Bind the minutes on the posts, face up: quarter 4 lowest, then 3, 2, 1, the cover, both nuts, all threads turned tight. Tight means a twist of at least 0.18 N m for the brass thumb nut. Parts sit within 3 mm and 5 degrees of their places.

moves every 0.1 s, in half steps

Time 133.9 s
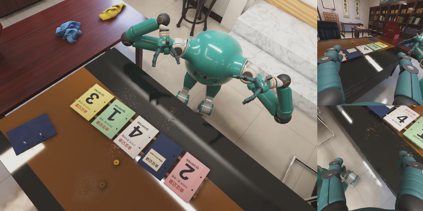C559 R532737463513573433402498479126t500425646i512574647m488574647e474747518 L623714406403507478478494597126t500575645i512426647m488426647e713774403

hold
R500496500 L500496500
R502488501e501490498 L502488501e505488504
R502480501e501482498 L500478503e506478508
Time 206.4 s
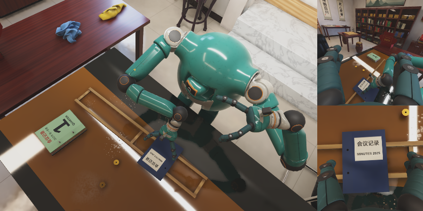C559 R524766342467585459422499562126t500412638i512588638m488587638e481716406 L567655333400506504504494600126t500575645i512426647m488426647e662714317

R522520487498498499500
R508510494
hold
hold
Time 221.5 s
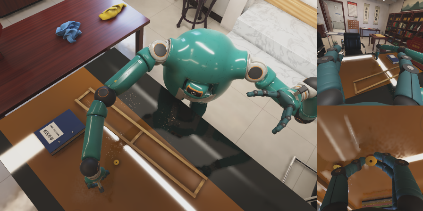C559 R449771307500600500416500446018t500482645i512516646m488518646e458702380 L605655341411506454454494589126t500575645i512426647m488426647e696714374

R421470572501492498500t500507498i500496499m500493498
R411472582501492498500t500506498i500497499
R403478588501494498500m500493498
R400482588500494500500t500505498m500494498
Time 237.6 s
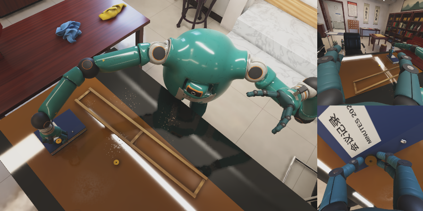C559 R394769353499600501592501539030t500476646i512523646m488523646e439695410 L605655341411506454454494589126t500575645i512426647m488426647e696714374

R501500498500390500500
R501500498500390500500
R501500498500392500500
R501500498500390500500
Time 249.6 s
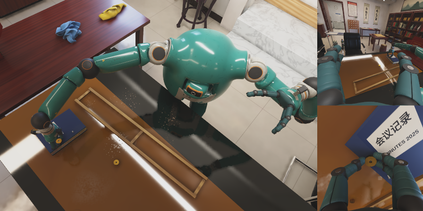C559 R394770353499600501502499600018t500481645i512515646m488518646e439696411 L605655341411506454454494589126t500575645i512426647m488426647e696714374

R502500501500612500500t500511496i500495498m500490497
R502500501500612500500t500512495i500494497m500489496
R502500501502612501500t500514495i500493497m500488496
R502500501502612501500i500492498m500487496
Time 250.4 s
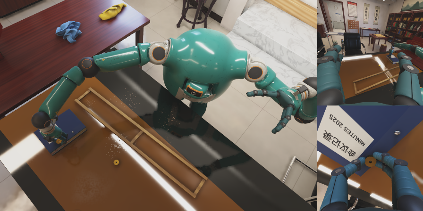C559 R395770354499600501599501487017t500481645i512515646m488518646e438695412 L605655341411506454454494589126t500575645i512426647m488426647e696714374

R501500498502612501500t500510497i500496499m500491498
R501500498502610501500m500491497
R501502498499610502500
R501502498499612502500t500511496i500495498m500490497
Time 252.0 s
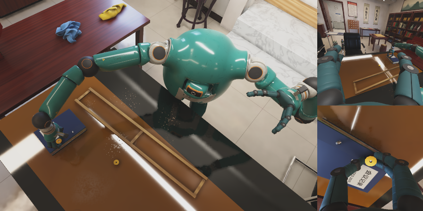C559 R395769353499600501485501401022t500480645i512518646m488520646e438693411 L605655341411506454454494589126t500575645i512426647m488426647e696714374

R500502500500408500500t500496500i500503500m500504500
R502502501500392500500m500504500
R500502503500390500500t500497500i500502500m500504501
R499502502500390500500
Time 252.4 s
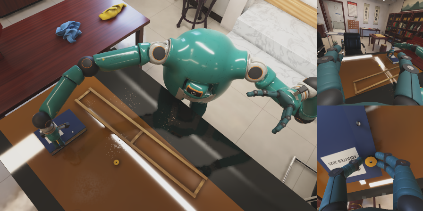C559 R395769354499600501559501420028t500476645i512520646m488522646e438694412 L605655341411506454454494589126t500575645i512426647m488426647e696714374

R498500499500390500500m500503501
R498500499501390498500t500501500m500501500
R497502503501392498500t500501500m500499500
R499502502498392499500i500501500
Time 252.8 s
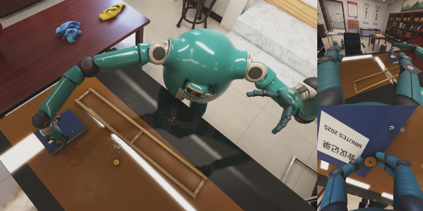C559 R395769354499600501599501488029t500476645i512521646m488524647e438695411 L605655341411506454454494589126t500575645i512426647m488426647e696714374

R498500499498390499500
R500500497500390500500
R497502500500390500500m500498499
R495502503500392500500
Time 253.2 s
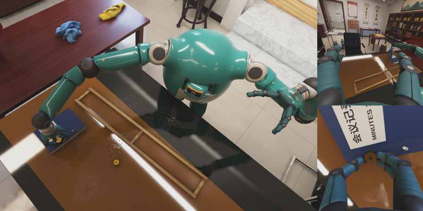C559 R395769353500600500576500565029t500477645i512523646m488523647e438695411 L605655341411506454454494589126t500575645i512426647m488426647e696714374

R495500503502390501500
R496500502500390500500
R500502497500390500500i500498499m500501500
R500502497500392500500
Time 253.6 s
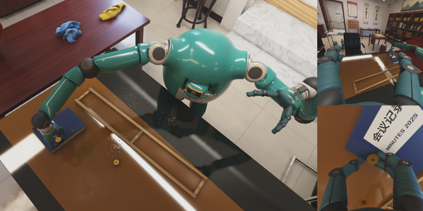C559 R394770354499600501504499600030t500476645i512524646m488523646e438696411 L605655341411506454454494589126t500575645i512426647m488426647e696714374

R503500497500390500500i500497499
R501500496498390499500i500496499
R501500496498398499500i500495499e500496494
R500500497500436500500i500495499
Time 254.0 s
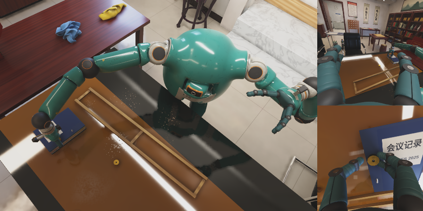C559 R394769353499600501434498575030t500476645i512523646m488524646e438696411 L605655341411506454454494589126t500575645i512426647m488426647e696714374

Rm500499500
Ri500496499
Rm500498500
hold
R499500502
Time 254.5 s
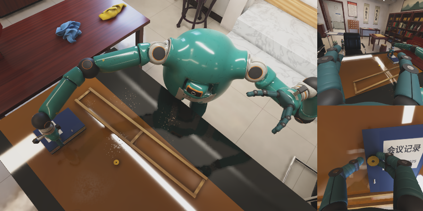C559 R394770353499600501431498572029t500476645i512522646m488524646e438696411 L605655341411506454454494589126t500575645i512426647m488426647e696714374

R495500506m500498500
Rm500498500
Ri500498500
Ri500501500
hold
Rt500503500i500498501m500496500
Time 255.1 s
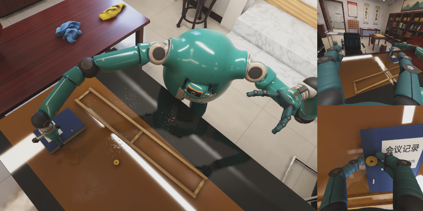C559 R394769354499600501431498573027t500476645i512520645m488522646e438695412 L605655341411506454454494589126t500575645i512426647m488426647e696714374

Rt500504500m500495500
Rt500504500i500497501
R500502500t500504500i500496500m500501500
Rt500504500i500496500
Rt500499500i500499500m500499500
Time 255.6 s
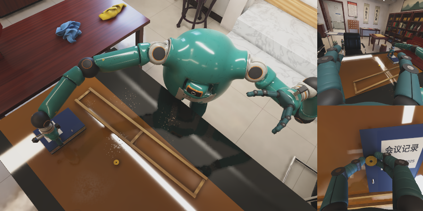C559 R394769354499600501431498573021t500481645i512518647m488521647e438695412 L605655341411506454454494589126t500575645i512426647m488426647e696714374

Rt500508497i500493497m500490497
Rt500517493i500486495m500484495
R500502500500506500500t500523489i500481492m500481493
R498500499500542500500
R498500499500580500500t500522489m500482493
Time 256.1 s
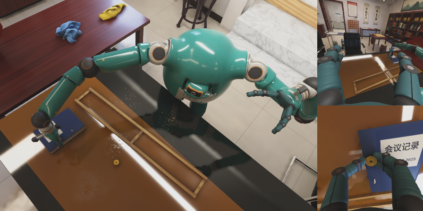C559 R394770354499600501441498581016t500483644i512515646m488518646e438696411 L605655341411506454454494589126t500575645i512426647m488426647e696714374

R497500500500598500500
R497500500500602500500
R499500502499602502500
R499500502499602502500
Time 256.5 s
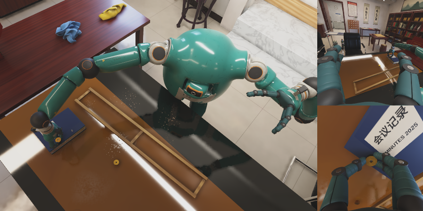C559 R393770354499600501512499599016t500483644i512515646m488518646e438695411 L605655341411506454454494589126t500575645i512426647m488426647e696714374

R499500502500602500500
R499500502500602500500
R500500503500604500500
R500500503499602502500
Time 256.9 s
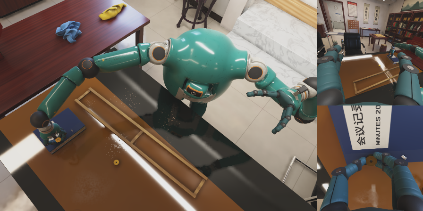C559 R393770355499600501578500563016t500483644i512515646m488517646e438695411 L605655341411506454454494589126t500575645i512426647m488426647e696714374

R500500503500602503500
R502500501502602501500
R502500501500602500500
R503500503500602500500
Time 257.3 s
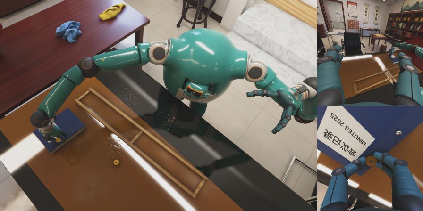C559 R393770355499600501600501492016t500483644i512515646m488517646e438695412 L605655341411506454454494589126t500575645i512426647m488426647e696714374

R503500503500602500500
R504500501502602501500
R503500500502602501500
R503500500500602500500
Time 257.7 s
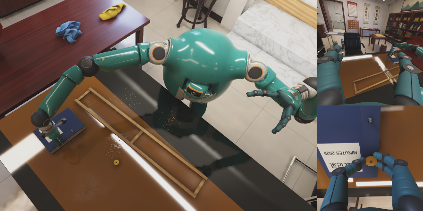C559 R393770356499600501566501425016t500483644i512515646m488517646e438694412 L605655341411506454454494589126t500575645i512426647m488426647e696714374

R503500500500602500500
R503500500502604501500
R504500498502602501500
R503500497502596501500
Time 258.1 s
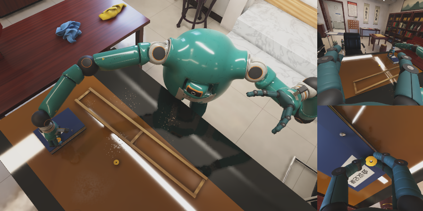C559 R394770355499600501496501400016t500483644i512515646m488517646e438693413 L605655341411506454454494589126t500575645i512426647m488426647e696714374

R501500498500562500500
hold
hold
hold
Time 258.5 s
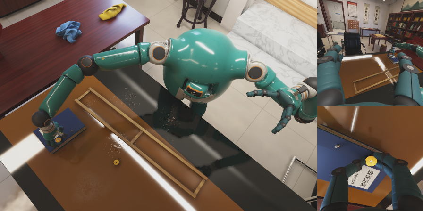C559 R394770355499600500470500405017t500482645i512515646m488518646e438693413 L605655341411506454454494589126t500575645i512426647m488426647e696714374

Rt500512495i500491497m500491497
Rt500499500i500499500m500499500
R500498500t500499500i500501500m500501500
Rt500498500i500503500m500503500
Rt500497500i500504500m500504500
Rt500492500i500510500m500508500
R500500500t500490500i500514500m500511500
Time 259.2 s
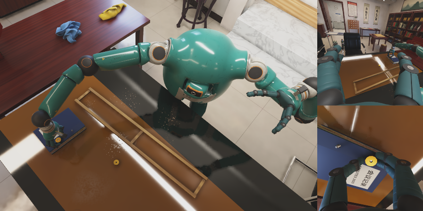C559 R394769355499600501470500405031t500476645i512523646m488524646e438693413 L605655341411506454454494589126t500575645i512426647m488426647e696714374

Ri500510500m500507500
Ri500505500
Rt500498500
R500496500
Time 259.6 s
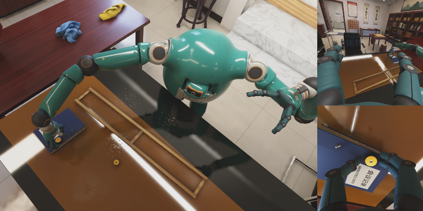C559 R394769355499600501470500405043t500470645i512530646m488530646e438693413 L605655341411506454454494589126t500575645i512426647m488426647e696714374

R500490500
R500478500
R500468500
R503464500500484500500
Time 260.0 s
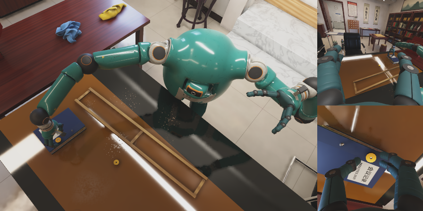C559 R394764355499600501471500404043t500469645i512530646m488530646e438691413 L605655341411506454454494589126t500575645i512426647m488426647e696714374

R510470498500454500500e498478506
R524478494501428498500e499480507
R537484487501418498500e499484507
R550486484500414500500
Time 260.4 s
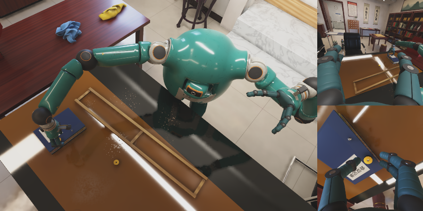C559 R400759353499600501524501403043t500469645i512530646m488530646e437687415 L605655341411506454454494589126t500575645i512426647m488426647e696714374

R561490480500410500500
R573496478500406497500
R582500474500402497500
R586502473500398497500
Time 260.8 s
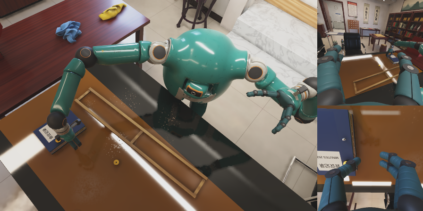C559 R416759348499600501582501443043t500469645i512530646m488530646e437685417 L605655341411506454454494589126t500575645i512426647m488426647e696714374

R587504471498398499500
R590508471500396500500
R587510471500396500500
R586512473500398497500
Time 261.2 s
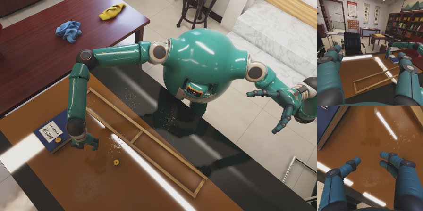C559 R436760341499600501598501518043t500469645i512530646m488530646e438686414 L605655341411506454454494589126t500575645i512426647m488426647e696714374

R587514471500396497500e509512471
R584516471498398499500e511512465
R583518473498400499500
R577520476501400498500
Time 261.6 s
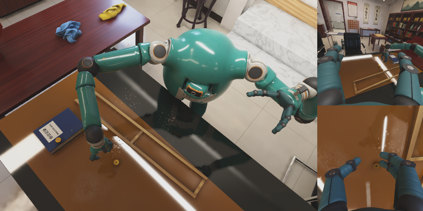C559 R454764335500600501558500581043t500469645i512530646m488530646e440690407 L605655341411506454454494589126t500575645i512426647m488426647e696714374

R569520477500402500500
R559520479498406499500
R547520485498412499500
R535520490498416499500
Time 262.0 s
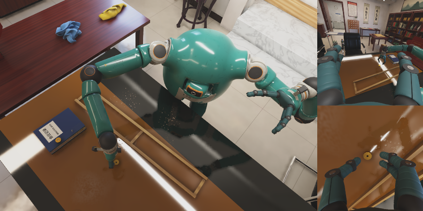C559 R466769331500600500493499600043t500469645i512530646m488530646e443694400 L605655341411506454454494589126t500575645i512426647m488426647e696714374

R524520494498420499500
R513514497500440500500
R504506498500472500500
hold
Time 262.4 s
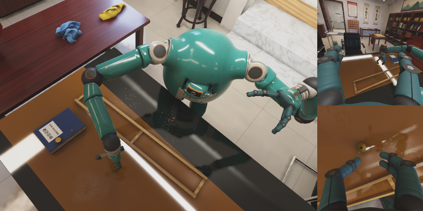C559 R468771330500600501459499591043t500469645i512530646m488530646e444697398 L605655341411506454454494589126t500575645i512426647m488426647e696714374

hold
hold
R496504483
R490508465
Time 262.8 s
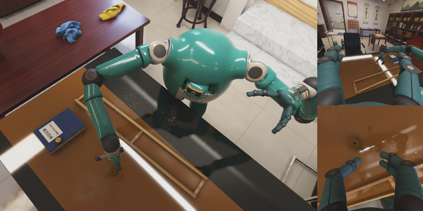C559 R468772328500600501459499591043t500469645i512530646m488530646e445697397 L605655341411506454454494589126t500575645i512426647m488426647e696714374

R487514450
R485518443
R489524454
R492526470
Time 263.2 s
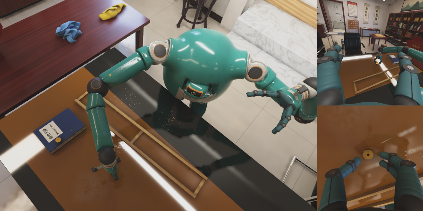C559 R465777318500600501459499591043t500469645i512530646m488530646e451702389 L605655341411506454454494589126t500575645i512426647m488426647e696714374

R496524486
R498522496
R500518500
R500514500
